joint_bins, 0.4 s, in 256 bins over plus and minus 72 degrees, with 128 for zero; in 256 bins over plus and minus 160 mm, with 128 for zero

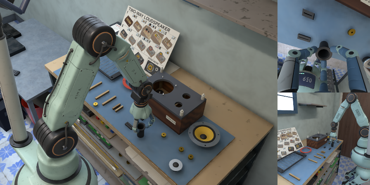R joints 5 19 130 1 25 94, 352 -33 85, 0 0 -100, -18 -98 0, 41, tips 0 -28 146, 24 14 146, -25 15 146. Torso joints 288. Base. Camera -233 -644 1115, 49 52 -70, 73 -68 0

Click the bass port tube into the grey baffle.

129 116 116 128 152 127 46 128 128 128 128 128 128 128 128 128 128 128 128 128
